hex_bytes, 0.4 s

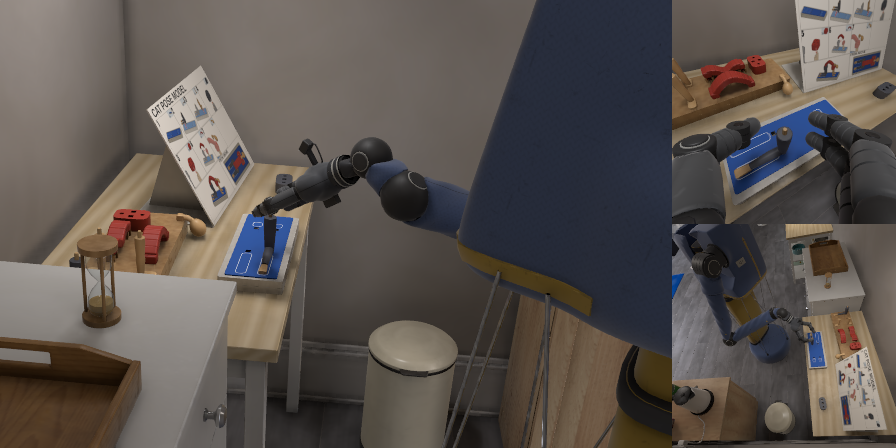R -80 652 1519, -67 58 46, 57 0 82, 62, tips 0 -43 177, 15 41 178, -15 41 178. Base. Camera 801, 3 41 91, 100 -6 0

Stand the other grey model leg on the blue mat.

8DA78C7AF9417F370A98A800800800800800800800800800800800800
